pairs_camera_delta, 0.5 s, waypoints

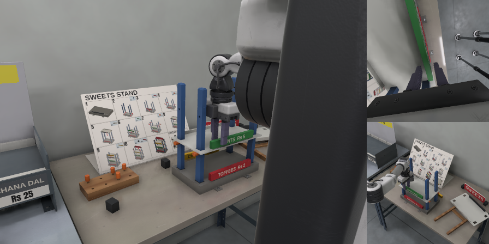R 112 53 788, 0 96 30, 58 24 -78, 30. Base. Camera 457, 1 -95 -31

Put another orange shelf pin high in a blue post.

position x=-18 y=-184 z=-57 rotation rx=+1.2 ry=+3.1 rz=-2.3 | base forward=+0 left=+0 turn_left=+0.0
